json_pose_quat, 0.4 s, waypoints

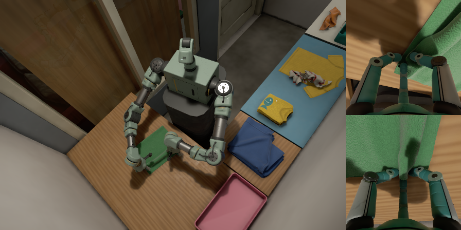R 599 -100 802, -1 0 -100, 80 60 -1, 21, tips 0 -20 145, 18 11 144, -12 7 144. L 396 44 801, 1 0 -100, 62 -79 0, 20, tips 0 25 145, 14 -5 145, -13 -6 145. Base. Camera 674 439 2204, -32 -35 -88, -50 85 -16
{"right": {"position": [0.599, -0.100, 0.802], "rotation": [0.003, -0.445, -0.895, 0.002], "gripper": 0.021, "thumb": [0.000, -0.020, 0.145], "index": [0.018, 0.011, 0.144], "middle": [-0.012, 0.007, 0.144]}, "left": {"position": [0.396, 0.044, 0.801], "rotation": [0.000, -0.945, -0.327, -0.003], "gripper": 0.020, "thumb": [0.000, 0.025, 0.145], "index": [0.014, -0.005, 0.145], "middle": [-0.013, -0.006, 0.145]}, "base": [0.000, 0.000, 0.000]}

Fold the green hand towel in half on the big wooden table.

{"right": {"position": [0.605, -0.096, 0.803], "rotation": [0.002, -0.445, -0.896, 0.001], "gripper": 0.052, "thumb": [0.000, -0.035, 0.146], "index": [0.029, 0.016, 0.147], "middle": [-0.029, 0.017, 0.147]}, "left": {"position": [0.394, 0.046, 0.801], "gripper": 0.060, "thumb": [0.000, 0.039, 0.147], "index": [0.029, -0.016, 0.147], "middle": [-0.037, -0.022, 0.146]}}
